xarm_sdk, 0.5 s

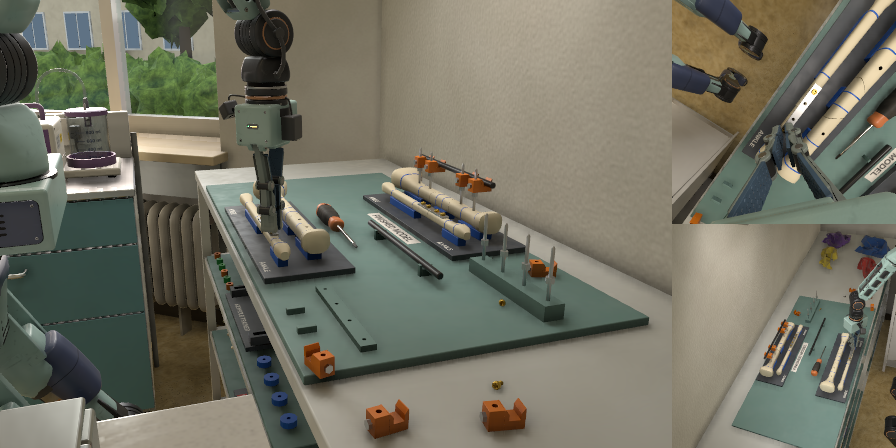R 406 -6 81, 1 0 -100, 65 76 0, 7. Base. Camera 190 -914 357, 32 90 -29, 94 -34 0
arm.set_servo_cartesian([405.7, -5.7, 81.3, 179.8, 0.3, 139.6])
arm.set_gripper_position(41)
base.move(0.0, 0.0, 0.0)

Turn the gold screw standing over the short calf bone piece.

arm.set_servo_cartesian([405.3, -5.6, 80.5, 179.8, 0.2, 73.1])
arm.set_gripper_position(51)
base.move(-0.1, 0.1, 0.0)
